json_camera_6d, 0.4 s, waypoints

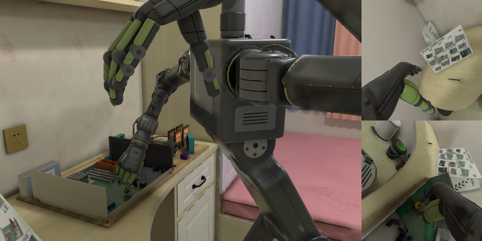R -180 225 1076, -33 90 28, -11 25 -96, 8, tips 15 30 124, 15 63 125, 7 44 70, -10 40 63, -21 40 56. L -17 -37 375, 0 97 26, 97 -6 23, 96, tips 15 12 123, 21 -106 124, 4 -106 125, -13 -107 122, -28 -104 102. Base. Camera 531, -1 -97 -25
{"right": {"position": [-0.180, 0.225, 1.076], "rotation": [0.937, 0.348, -0.015, -0.111, 0.255, -0.961], "gripper": 0.008, "thumb": [0.015, 0.030, 0.124], "index": [0.015, 0.063, 0.125], "middle": [0.007, 0.044, 0.070], "ring": [-0.010, 0.040, 0.063], "little": [-0.021, 0.040, 0.056]}, "left": {"position": [-0.017, -0.037, 0.375], "rotation": [-0.244, -0.254, 0.936, 0.970, -0.065, 0.235], "gripper": 0.096, "thumb": [0.015, 0.012, 0.123], "index": [0.021, -0.106, 0.124], "middle": [0.004, -0.106, 0.125], "ring": [-0.013, -0.107, 0.122], "little": [-0.028, -0.104, 0.102]}, "base": [0.000, 0.000, 0.000]}

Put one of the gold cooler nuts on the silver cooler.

{"right": {"position": [-0.182, 0.224, 1.076], "rotation": [0.993, 0.025, -0.114, -0.116, 0.249, -0.962], "gripper": 0.000, "thumb": [0.016, 0.051, 0.117], "index": [0.018, 0.044, 0.118], "middle": [0.007, 0.044, 0.066], "ring": [-0.010, 0.040, 0.060], "little": [-0.021, 0.040, 0.054]}, "left": {"position": [-0.017, -0.037, 0.375], "rotation": [-0.244, -0.254, 0.936, 0.970, -0.065, 0.235], "gripper": 0.096, "thumb": [0.015, 0.012, 0.123], "index": [0.021, -0.106, 0.124], "middle": [0.004, -0.106, 0.125], "ring": [-0.013, -0.107, 0.122], "little": [-0.028, -0.104, 0.102]}, "base": [0.000, 0.000, 0.000]}
